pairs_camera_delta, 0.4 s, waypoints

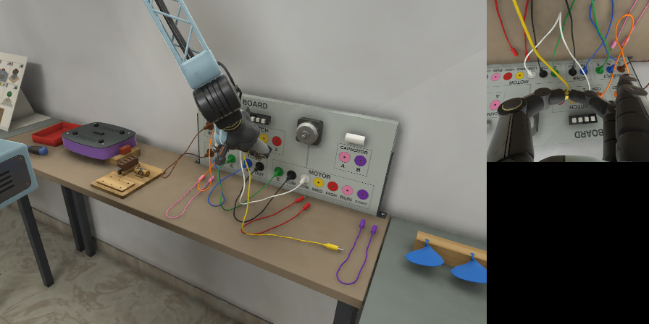R 16 -32 990, 26 37 89, -85 -35 39, 5, tips 0 -17 158, 30 101 175, 0 11 161, -30 93 177. Camera 601, 2 -89 -45

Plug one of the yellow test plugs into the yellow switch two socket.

position x=+15 y=-18 z=+67 rotation rx=-0.3 ry=-0.7 rz=+1.2 grip=-5 thumb thumb_x=+0 thumb_y=+15 thumb_z=-9 index index_x=+0 index_y=+7 index_z=-4 middle middle_x=+0 middle_y=-25 middle_z=-18 ring ring_x=+0 ring_y=+1 ring_z=-1
